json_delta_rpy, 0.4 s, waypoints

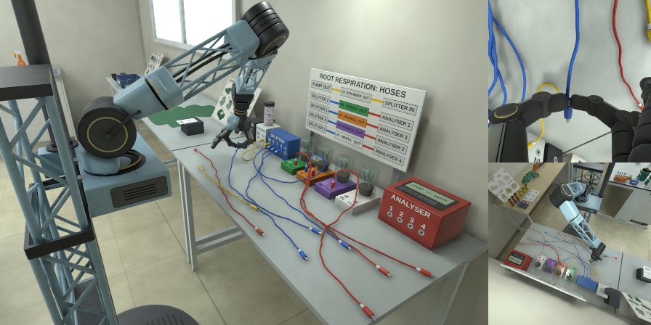R 645 362 85, 0 18 -98, -78 61 11, 0, tips 0 -14 158, 30 111 167, 0 10 160, -30 112 167. Base. Camera -23 -839 659, 46 78 -43, 86 -51 0

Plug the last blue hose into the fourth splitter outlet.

{"arm": {"position": {"x": 64.4, "y": -60.1, "z": -18.6}, "rotation": {"roll": 4.2, "pitch": 7.8, "yaw": -28.0}, "thumb": {"thumb_x": 0.0, "thumb_y": 2.9, "thumb_z": -2.0}, "index": {"index_x": 0.0, "index_y": 3.4, "index_z": -2.4}, "middle": {"middle_x": 0.0, "middle_y": -5.5, "middle_z": -3.1}, "ring": {"ring_x": 0.0, "ring_y": 2.9, "ring_z": -2.6}}}
